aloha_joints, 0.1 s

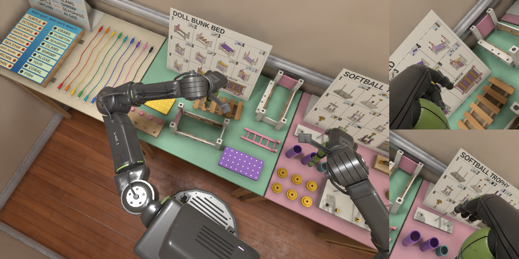R joints 113 38 -76 104 -99 98 -115, 477 -130 1090, 0 0 -100, 100 0 0, 96, tips 15 -12 123, 21 106 124, 4 106 125, -13 107 122, -28 104 102. L joints 92 59 -62 116 74 -93 50, 468 241 1013, 0 0 -100, -100 6 0, 58, tips 15 4 124, 15 -96 125, 6 -44 75, -10 -40 66, -22 -39 60. Torso joints 305. Base. Camera 108 64 1829, 24 19 -95, 59 -80 -1
[1.597, 1.025, -1.080, 2.026, 1.295, -1.630, 0.865, 0.61, 0.015, 0.004, 0.124, 0.015, -0.096, 0.125, 0.006, -0.044, 0.075, -0.010, -0.040, 0.066, -0.022, -0.039, 0.060, 1.980, 0.662, -1.332, 1.822, -1.729, 1.705, -2.013, 1.00, 0.015, -0.012, 0.123, 0.021, 0.106, 0.124, 0.004, 0.106, 0.125, -0.013, 0.107, 0.122, -0.028, 0.104, 0.102, 0.305, 0.000, 0.000, 0.000]

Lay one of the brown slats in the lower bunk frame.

[1.504, 1.113, -1.067, 1.978, 1.342, -1.469, 0.611, 0.45, 0.015, -0.008, 0.124, 0.015, -0.083, 0.125, 0.006, -0.044, 0.074, -0.010, -0.040, 0.066, -0.021, -0.039, 0.061, 1.980, 0.661, -1.332, 1.822, -1.729, 1.705, -2.014, 1.00, 0.015, -0.012, 0.123, 0.021, 0.106, 0.124, 0.004, 0.106, 0.125, -0.013, 0.107, 0.122, -0.028, 0.104, 0.102, 0.305, 0.000, 0.000, 0.000]
